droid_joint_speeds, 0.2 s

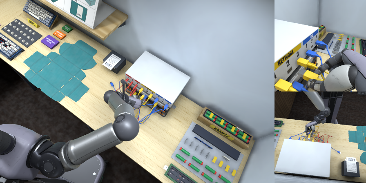R joints 128 46 22 116 50 80 15, 509 -336 195, 68 -17 -71, -25 -97 0, 4, tips 14 27 104, 13 50 105, 6 38 52, -8 36 47. Torso joints 834. Base. Camera 81 -424 1130, 44 12 -89, 36 -93 5

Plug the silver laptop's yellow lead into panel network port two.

[-0.19, -0.18, 0.07, -0.27, 0.09, -0.02, -0.08, 1.00, 0.000, 0.000, 0.000, 0.000, 0.000, 0.000, 0.000, 0.000, 0.000, 0.000, 0.000, 0.000, 0.000, 0.000, 0.000, 0.00]
